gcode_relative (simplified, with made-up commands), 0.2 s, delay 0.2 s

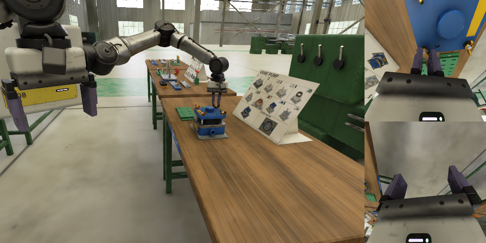R 519 -76 1131, 0 0 -100, 0 -100 0, 94. L 270 688 958, -1 0 -100, -78 -63 1, 15. Camera 911 -175 1256, -66 66 -36, 70 72 2

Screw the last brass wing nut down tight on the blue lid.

T1 G91 G1 X0.0 Y-0.1 Z0.0
T2 G91 G1 X0.4 Y-0.3 Z-0.1 A-0.2 B0.2 C-21.6 S14.0
